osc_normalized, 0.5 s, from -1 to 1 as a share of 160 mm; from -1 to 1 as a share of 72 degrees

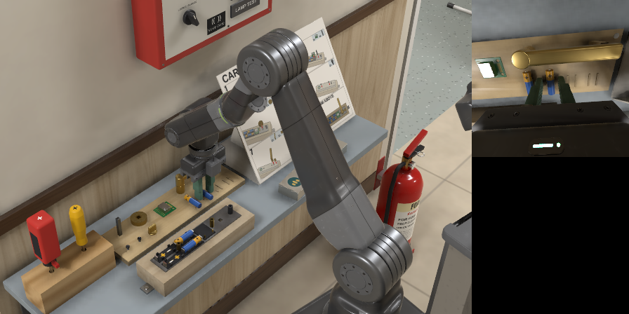R 565 49 31, 0 0 -100, 18 -98 0, 28. Base. Camera -528 786 1204, 62 -47 -63, -60 -80 1

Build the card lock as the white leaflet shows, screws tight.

[0.002, 0.002, -0.003, 0.000, 0.000, 0.000, 1.00, 0.000, 0.000, 0.000]
